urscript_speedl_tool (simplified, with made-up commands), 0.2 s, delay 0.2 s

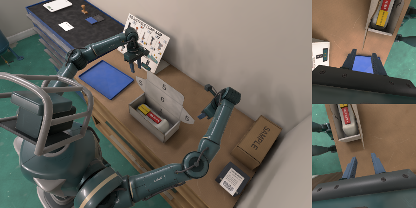R 271 766 517, -24 94 23, 68 0 73, 40. L -73 788 838, 9 99 -9, -69 0 -72, 42. Base. Camera 1845, 4 80 59, 100 -5 0

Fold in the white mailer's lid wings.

right: speedl(in_tool([0.000, -0.003, 0.183, 0.02, 0.01, 0.01]), a=5)
right: rq_move(174)
left: speedl(in_tool([0.000, -0.003, 0.139, 0.00, 0.00, 0.00]), a=5)
left: rq_move(179)
set_base([0.000, 0.000, 0.00])
